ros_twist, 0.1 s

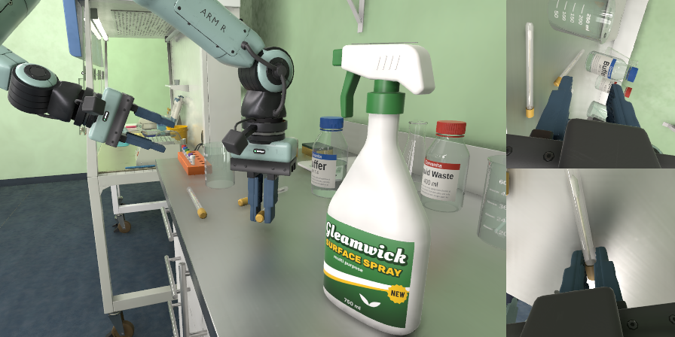R 412 -322 26, 0 2 -100, 14 -99 -2, 13. L 451 -92 133, 69 -60 -41, 29 -29 91, 40. Camera -85 -548 240, 87 43 -25, 44 -90 -1

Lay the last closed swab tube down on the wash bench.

right_twist: {linear: {x: 0.001, y: -0.005, z: -0.012}, angular: {x: 0.00, y: 0.00, z: 0.00}}
right_gripper: {position: 0.000}
left_twist: {linear: {x: 0.000, y: 0.000, z: 0.000}, angular: {x: 0.00, y: 0.00, z: 0.00}}
left_gripper: {position: 0.040}
